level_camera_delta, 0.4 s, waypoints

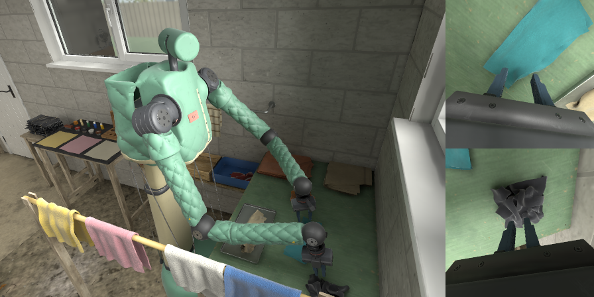R 338 1036 672, 21 97 -13, 90 -24 -37, 18. L 360 1068 998, 14 99 -5, -99 14 -1, 46. Base. Camera 1974, -3 53 85, 100 6 0

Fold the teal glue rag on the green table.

R500500500 L467515421497446508500 B500500500
